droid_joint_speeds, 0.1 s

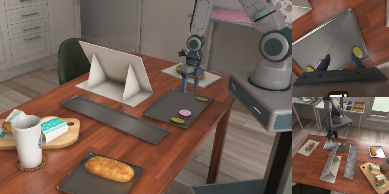R joints 49 38 3 136 -13 6 30, 293 -246 77, 1 0 -100, -90 -44 -1, 66. Torso joints 559. Base. Camera 800 1058 717, -20 -87 -45, -98 20 5

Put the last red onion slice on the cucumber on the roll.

[-0.80, 0.15, -0.15, 0.13, 0.27, -0.29, 0.42, 0.40, -0.001, 0.000, 0.000, 0.00]
